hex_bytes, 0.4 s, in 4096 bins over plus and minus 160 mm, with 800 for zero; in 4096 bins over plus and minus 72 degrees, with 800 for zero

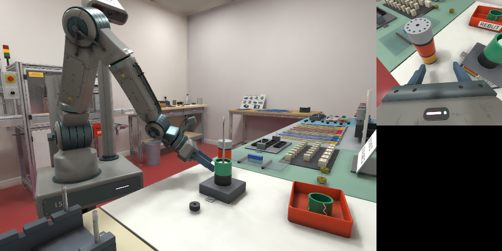R 76 244 684, 80 60 2, 4 -1 -100, 70. Camera 286, 0 16 99, 100 1 0

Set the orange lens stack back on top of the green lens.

7D06DE86F82581D7EE5CB
